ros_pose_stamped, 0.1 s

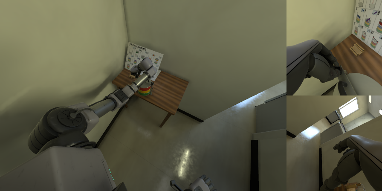R 363 -267 156, 26 -40 -88, 96 2 27, 96, tips 15 -12 123, 26 105 124, 5 106 125, -16 106 122, -40 102 103. L 497 588 210, 1 0 -100, 39 -92 0, 5, tips 15 -37 124, 21 -57 125, 5 -57 125, -11 -40 66, -27 -37 60. Base. Head 55 60. Camera 198 55 883, 28 41 -87, 82 -57 0
right_pose: {position: {x: 0.3628, y: -0.2667, z: 0.1561}, orientation: {x: 0.699, y: 0.671, z: -0.049, w: 0.241}}
right_gripper: {position: 0.0960}
right_thumb: {thumb_x: 0.0150, thumb_y: -0.0121, thumb_z: 0.1231}
right_index: {index_x: 0.0259, index_y: 0.1054, index_z: 0.1244}
right_middle: {middle_x: 0.0050, middle_y: 0.1063, middle_z: 0.1253}
right_ring: {ring_x: -0.0161, ring_y: 0.1062, ring_z: 0.1217}
right_little: {little_x: -0.0397, little_y: 0.1020, little_z: 0.1032}
left_pose: {position: {x: 0.4966, y: 0.5882, z: 0.2101}, orientation: {x: -0.980, y: -0.200, z: -0.004, w: 0.000}}
left_gripper: {position: 0.0055}
left_thumb: {thumb_x: 0.0147, thumb_y: -0.0367, thumb_z: 0.1240}
left_index: {index_x: 0.0213, index_y: -0.0572, index_z: 0.1247}
left_middle: {middle_x: 0.0050, middle_y: -0.0572, middle_z: 0.1247}
left_ring: {ring_x: -0.0113, ring_y: -0.0402, ring_z: 0.0664}
left_little: {little_x: -0.0270, little_y: -0.0373, little_z: 0.0597}
base: {forward: 0.0000, left: 0.0000, turn_left: 0.000}
head: {pan: 0.967, tilt: 1.049}

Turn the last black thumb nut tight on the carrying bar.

right_pose: {position: {x: 0.3618, y: -0.2669, z: 0.1557}, orientation: {x: 0.699, y: 0.671, z: -0.049, w: 0.241}}
right_thumb: {thumb_x: 0.0150, thumb_y: -0.0120, thumb_z: 0.1231}
left_pose: {position: {x: 0.4954, y: 0.5878, z: 0.2052}, orientation: {x: -1.000, y: -0.005, z: -0.001, w: -0.004}}
left_gripper: {position: 0.0061}
left_thumb: {thumb_x: 0.0148, thumb_y: -0.0369, thumb_z: 0.1243}
left_index: {index_x: 0.0213, index_y: -0.0575, index_z: 0.1248}
left_middle: {middle_x: 0.0050, middle_y: -0.0576, middle_z: 0.1249}
left_ring: {ring_x: -0.0113, ring_y: -0.0402, ring_z: 0.0667}
left_little: {little_x: -0.0270, little_y: -0.0373, little_z: 0.0600}
base: {forward: 0.0000, left: 0.0002, turn_left: 0.000}
